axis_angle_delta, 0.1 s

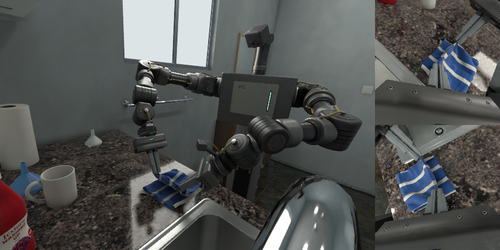R 643 -223 59, 28 51 -82, 87 -49 -1, 3. L 668 -100 59, 19 -71 -67, -96 -26 0, 2. Camera 1088 99 396, -86 -41 -29, -45 89 7

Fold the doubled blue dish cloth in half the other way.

right position: 0.4 -0.1 -0.4; rotation: -0.93 0.03 -0.37 0.3; gripper: 0.0
left position: 0.4 -0.1 -0.4; rotation: -0.50 -0.08 0.86 0.5; gripper: 0.0
